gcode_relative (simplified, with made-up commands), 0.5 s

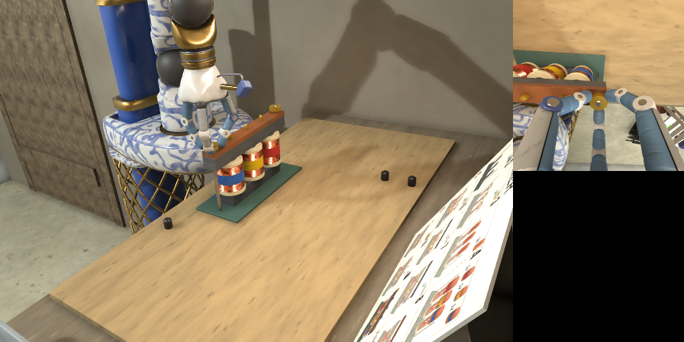R 426 -199 172, 0 0 -100, -28 -96 0, 24, tips 0 -20 147, 18 9 146, -17 11 147. Base. Camera 1045 -655 498, -66 60 -46, 70 71 -9

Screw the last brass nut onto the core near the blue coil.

G91 G1 X-0.1 Y-0.4 Z-0.1 A-0.4 B0.2 C-26.2 S6.0
M100 (thumb) 0.0 7.0 -3.3
M100 (index) -9.9 -2.3 -5.2
M100 (middle) 8.7 -7.8 -6.3
